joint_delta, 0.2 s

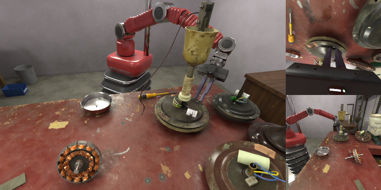R joints -74 61 51 -45 71 101, 402 693 84, 65 -12 -75, 18 98 0, 15. Camera 1030 728 479, -73 -39 -57, -50 87 4

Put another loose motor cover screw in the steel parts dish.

R499502501499498503500
